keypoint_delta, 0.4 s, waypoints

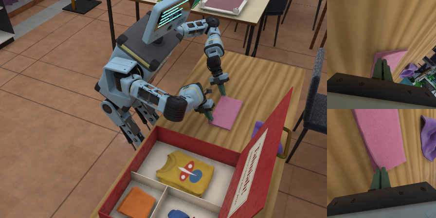R 267 1223 1267, 47 87 -15, 76 -49 -43, 3. L 372 1221 1485, 32 82 -48, 77 -51 -37, 3. Base. Camera 2056, 0 67 74, 100 0 0

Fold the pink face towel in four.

R499503501497502501507494495 L499502500507497498496504503 B500500500
